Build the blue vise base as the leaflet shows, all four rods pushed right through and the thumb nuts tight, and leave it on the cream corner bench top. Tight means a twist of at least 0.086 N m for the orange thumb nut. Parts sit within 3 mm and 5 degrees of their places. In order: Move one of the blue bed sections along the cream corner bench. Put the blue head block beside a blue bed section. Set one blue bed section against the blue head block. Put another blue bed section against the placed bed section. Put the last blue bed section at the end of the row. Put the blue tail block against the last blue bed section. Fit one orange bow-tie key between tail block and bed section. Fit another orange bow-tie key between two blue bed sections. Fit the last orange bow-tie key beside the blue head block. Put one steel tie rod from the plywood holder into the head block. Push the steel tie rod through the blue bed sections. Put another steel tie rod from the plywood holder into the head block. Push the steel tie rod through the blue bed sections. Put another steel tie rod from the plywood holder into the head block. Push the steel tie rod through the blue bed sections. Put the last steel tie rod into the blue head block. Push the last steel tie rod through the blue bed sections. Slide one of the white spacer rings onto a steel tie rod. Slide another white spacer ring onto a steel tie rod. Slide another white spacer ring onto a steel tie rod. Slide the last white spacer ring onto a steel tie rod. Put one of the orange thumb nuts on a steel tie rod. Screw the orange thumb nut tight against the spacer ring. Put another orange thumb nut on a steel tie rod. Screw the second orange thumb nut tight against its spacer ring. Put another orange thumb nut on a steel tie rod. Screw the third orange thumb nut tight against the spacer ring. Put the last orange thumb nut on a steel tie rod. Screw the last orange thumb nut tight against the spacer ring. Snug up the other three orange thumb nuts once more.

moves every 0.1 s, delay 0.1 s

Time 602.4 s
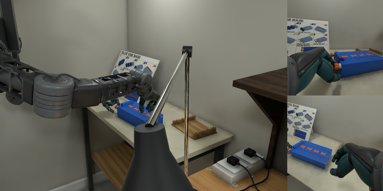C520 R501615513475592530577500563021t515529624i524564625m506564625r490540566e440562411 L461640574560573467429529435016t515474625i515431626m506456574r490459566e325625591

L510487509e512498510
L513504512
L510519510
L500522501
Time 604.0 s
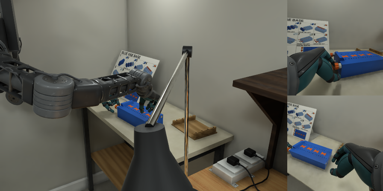C520 R501615513475592530577500563021t515529624i524564625m506564625r490540566e440562411 L461640574560573467429529435016t515474625i515431626m506456574r490459566e325625591

L510487509e512498510
L513504513
L510519510
L500522500
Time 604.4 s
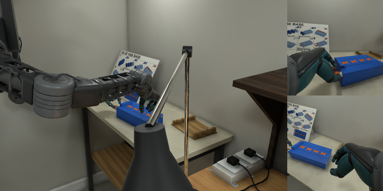C520 R501615513475592530577500563021t515529624i524564625m506564625r490540566e440562411 L463635577560573467429529436016t516475625i515432625m506456574r490459566e328624593

L490513491
L487496487
L490481490
L500479500
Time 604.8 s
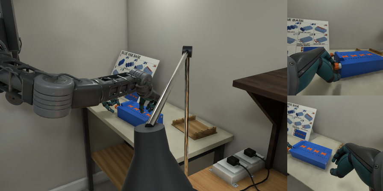C520 R501615513475592530577500563021t515529624i524564625m506564625r490540566e440562411 L460638574560573467430529435016t515474625i515431626m506456574r490459566e325625590

L510487510
L514504513
L511519510e507499504
L500522500e497501497
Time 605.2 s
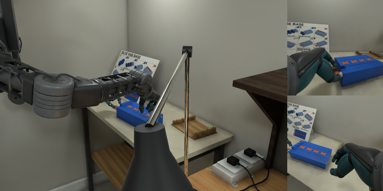C520 R501615514475592530577500563021t515529624i524564625m506564625r490540566e440562411 L463635577560573467429529435017t515476625i515432625m506456574r490459566e328624592

L489513491e488502491
L486496487e488501492
L489482490e493500497
L498485497e500500501
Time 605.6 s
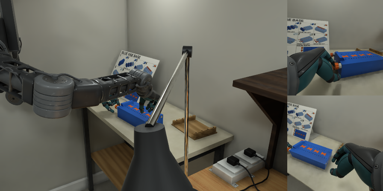C520 R501615513475592530577500563021t515529624i524564625m506564625r490540566e440562411 L461640575560573467429529435016t515474625i515430626m506456574r490459566e325625590

L504499504e504500503
L505504505e504499503
Le502499501
hold
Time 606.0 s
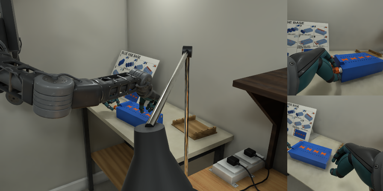C520 R501615513475592530577500563021t515529624i524564625m506564625r490540566e440562411 L461637575560573468429529435015t515474625i515432625m506456574r490459566e326625591

hold
L503501502491500510500
L505502503482500520500
L507501504478501525500
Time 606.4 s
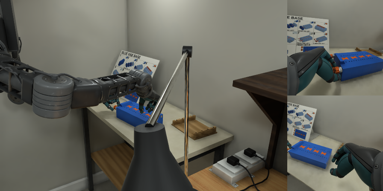C520 R501616513475592530577500563021t515529624i524564625m506564625r490540566e440562411 L461638575553575461427517433015t515474625i515432625m506456574r490459566e328624593

L505502503480501524500
L502501501487501515500
Li500505500
hold
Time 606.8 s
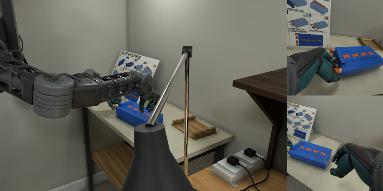C520 R501615513475592530577500563021t515529624i524564625m506564625r490540566e440562411 L462638575532575442427481435015t515474625i515433625m506456574r490459566e341622598

L500500500i500505500
Li501505500
L500500500501500500500i501505500
L500500500i501506500
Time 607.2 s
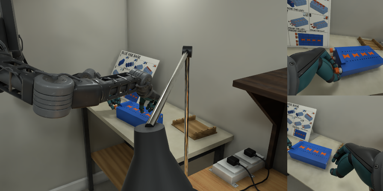C520 R501615513475592530577500563021t515529624i524564625m506564625r490540566e440562411 L462638575532575443427481435012t515474625i516439626m506456574r490459566e341622598

Lt500498500i500503500
Lt501491498i501508497m500500499r500500499
Lt501483496i502514494m500500497r500500497
L500500499501500499500t502479493i504519491
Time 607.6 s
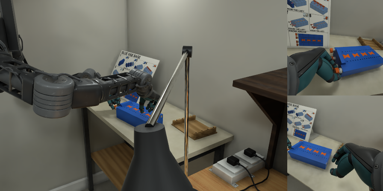C520 R501615513475592530577500563021t515529624i524564625m506564625r490540566e440562411 L462638575532576443427481434009t515473624i516442625m506456573r490459565e341622598

L499500499505500494500i503519492m500500497r500500497
L498500499509500489500t501479494i502519492m500500497r500500497
L498500498511500487500m500500497
L498500498511500487500t502479494m500500497r500500497
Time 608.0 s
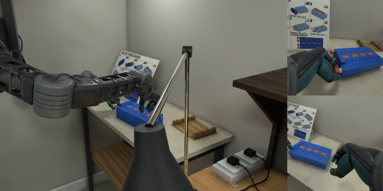C520 R501615513475592530577500563021t515529624i524564625m506564625r490540566e440562411 L462638575542577452426498433008t515472624i516442625m506456569r490459561e336623597

L498500498512500487500e483502495
L498501498512500487500m500500497r500499497
L498501498511500487500
L498501498511500487500m500500497r500499498
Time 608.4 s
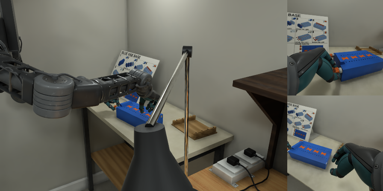C520 R501615513475592530577500563021t515529624i524564625m506564625r490540566e440562411 L462638575555575463427521435008t515472624i516442625m506456566r490459558e330624595

L499502498512500487500
L499502498512500487500
L498502499511500487500t502480494m500499498r499499499
L498502499510500488500e488503472
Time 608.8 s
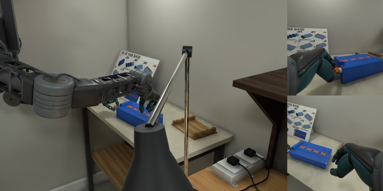C520 R501615513475592530577500563021t515529624i524564625m506564625r490540566e440562411 L462638575568569475433545441008t515471624i516442625m506456564r490458556e324625587

L499502499507500492500
Le498501492
hold
hold
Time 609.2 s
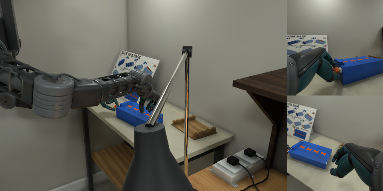C520 R501615513475592530577500563021t515529624i524564625m506564625r490540566e440562411 L462638575575563481438556445008t516471624i516442625m507455562r489457556e321626579

Lt501485496i503515495
Lt500495499i501505499
Lt500501500i500499500
Lt500503500i499498499
Lt500505500i499496499
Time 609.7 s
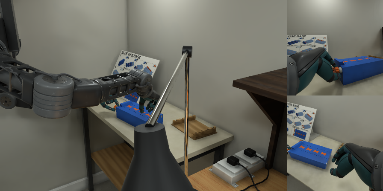C520 R501615513475592530577500563021t515529624i524564625m506564625r490540566e440562411 L462638575575564481438556445011t516473624i516439626m507455562r489457556e321626579

Lt499505500i499492500m500501505r500502504
Lt499501500m500501504r501501505
Lt500498500i500497500m500501507r500500506
Lm500500504r500501506
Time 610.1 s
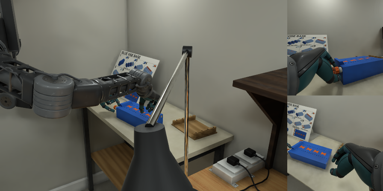C520 R501615513475592530577500563021t515529624i524564625m506564625r490540566e440562411 L462638575575564481438556445017t515476624i515432625m507456567r490458561e321626579

Lm500499504
Lm500500502r500501503
Lm500500502
Lm500500502
hold
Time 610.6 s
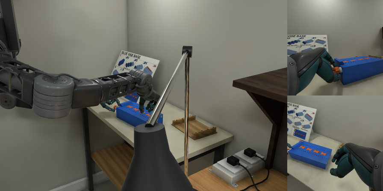C520 R501615513475592530577500563021t515529624i524564625m506564625r490540566e440562411 L462638575575564481438556445015t515474624i515432625m507456572r490460566e321626579

Lm499500502
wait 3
L502499501490499511500t500499500
L503498502480499522500t499500500
L503497504476501527500
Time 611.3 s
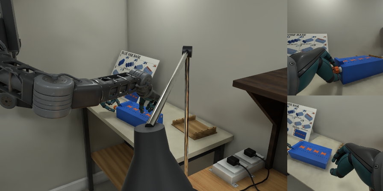C520 R501616513475592529577500563021t515529624i524564625m506564625r490540566e440562411 L462638574571567478436549441015t515474624i515432625m506456574r490460566e322626583

L502499502475501528500
L502500501475501529500t501500500e537490527
L503499501476501527500t501495500i500504500
L502498501484501518500
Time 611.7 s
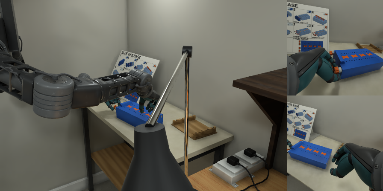C520 R501615513475592530577500563021t515529624i524564625m506564625r490540566e440562411 L462638574541577451426497433015t515474624i515432625m506456574r490460566e336622600

Lt500495500i500504500
L499501499500500501500t500501500i500505500
L499500500502500498500
L499500499510500489500t500496499i500504499
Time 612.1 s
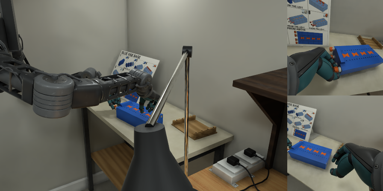C520 R501615513475592530577500563021t515529624i524564625m506564625r490540566e440562411 L462638574529575440427477435010t515471625i515437626m506456574r490460566e342621602

L497501498519500479500t501489497i501508497m500500498r500500498
L495501496524500473500t501485496i502510496m500500497r500500497
L496501496526499471500
L497500496525499471500i502511497m500500497r500500497
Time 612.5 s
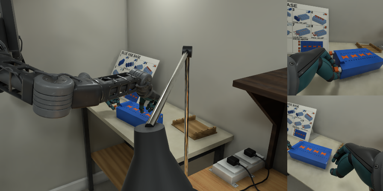C520 R501615513475592530577500563021t515529624i524564625m506564625r490540566e440562411 L462638574549577458426511434007t516469624i516438625m506456572r490460564e332623599

L497501496523500473500t500489497i501510497
L497502497517501481500t500495499i500504499m500500499r500500499e480505457
Lt501500500i500499500m500500502r500500502e492502481
L500500500t500503500i500498500e498500497
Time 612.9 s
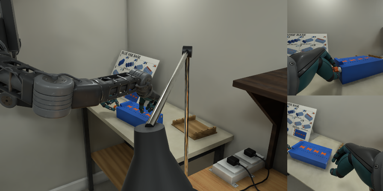C520 R501615513475592530577500563021t515529624i524564625m506564625r490540566e440562411 L461638574575564481438556445007t515469624i516438625m506456570r490460561e320626581

Lt500503500i500498500e500500502
L501499501493499506500
L503499503485499516500t500501500
L504498505480500523500t500501500
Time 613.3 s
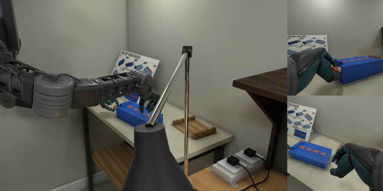C520 R501616513475592530577500563021t515529624i524564625m506564625r490540566e440562411 L461638574574564479437553443012t515472624i516435625m506456572r490460563e321626583

L504499504476501528500t500501500i500499500m500501501r500500501
L503500502474501530500e538487537
L503500502474501529500m500500501r500500501
L503499503479501524500t500495500i500504500m500500502r500500502
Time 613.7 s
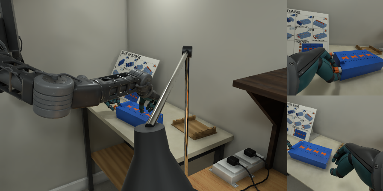C520 R501615513475592530577500563021t515529624i524564625m506564625r490540566e440562411 L462638574542577452426499433013t515473624i516435625m506456573r490460564e338620604

L501499500488501513500
Lt499500500i500504500
Lt500499500i499501500
L499500500505500496500t500494498i500506498m500500499r500500499
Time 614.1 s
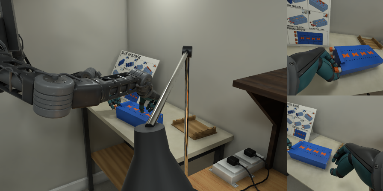C520 R501615513475592530577500563021t515529624i524564625m506564625r490540566e440562411 L462638574529574440427476436009t515471625i516437626m506456574r490460566e342619605

L498500498514500485500t501489497i501511497m500500497r500500497
L496501497521500476500t501487496i502512496
L495501496525499471500m500500497r500500497
L496500496526499470500t501487497i502512496m500500497r500500497
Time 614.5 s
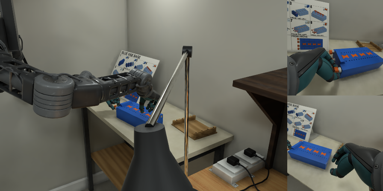C520 R501615513475592530577500563021t515529624i524564625m506564625r490540566e440562411 L462638574544577453425502434007t515470624i515439625m506456572r490460563e335621603

L497500496524500472500m500500497
L497501497521500476500t501491498i501509498
L498502497513500485500t500497499i500503499m500500501r500500501
L499502498505500494500t500501500i500499500m500500502
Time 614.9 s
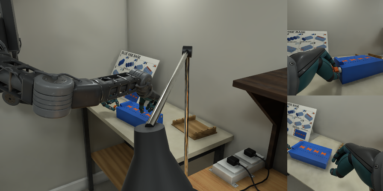C520 R501615513475592530577500563021t515529624i524564625m506564625r490540566e440562411 L461638574575564480438555444008t515470624i515438625m506456569r490460560e320626581

L500500500501500499500t500503500i500497500e500500500
L501499501499500502500t500503500
L502498502491500510500
L503498503483500519500i500498500m500500501r500500502
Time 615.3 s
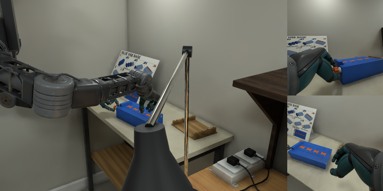C520 R501615513475592530577500563021t515529624i524564625m506564625r490540566e440562411 L461638574574564480438555444012t515473624i515436625m506456571r490460562e322625587

L504499505478500525500i500498500m500500502r500500503
L504500503475500528500i500498500r500500503
L503500502474501530500m500500502
L503500502475501529500t500499500i499501500m500500502r500500502
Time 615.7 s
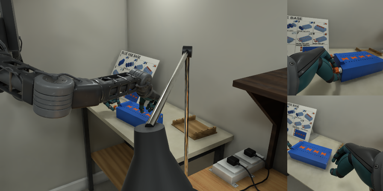C520 R501615514475592530577500563021t515529624i524564625m506564625r490540566e440562411 L462638575552575460427516433014t515473624i516434625m506456572r490460564e331622600

L502499502482501521500t501495500i500505500
L501499500491501510500t500495500
L499500500498500502500t501500500i500506500
Lt500499500i500502500
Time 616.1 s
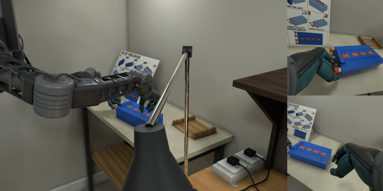C520 R501615513475592530577500563021t515529624i524564625m506564625r490540566e440562411 L462638574529575440427476436010t515471625i515437626m506456574r490460566e343619606

L499500500507500492500t501494498i501506498m500500499r500500499
L498500498516500482500t501488497i502511496m500500497r500500497
L496500496523500474500t502485496i502512496
L496500496526499471500t501486496m500500497r500500497e463509478
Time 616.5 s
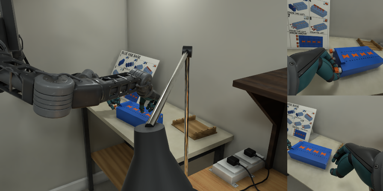C520 R501615513475592530577500563021t515529624i524564625m506564625r490540566e440562411 L462638574542577452425499434008t515471624i516439625m506456572r490460564e334621603

L496501496525499471500m500500497r500500497e465511467
L497500496523500473500m500500497e468513448
L497501496519501478500t501492498i501507498m500500499
L498502497511500488500t500499500i500501500m500500501r500500501
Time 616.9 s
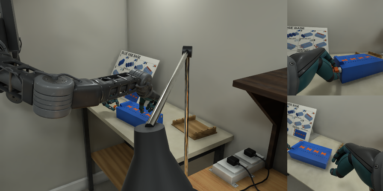C520 R501616514475592530577500563021t515529624i524564625m506564625r490540566e440562411 L462638574569568475434545440008t515470624i516439625m507456569r490460561e323624591

Lt501502500i500498500m500500502r500500502e496501489
Lt500504500i500497500
L501499502497500503500
L502499502489500512500i500498500
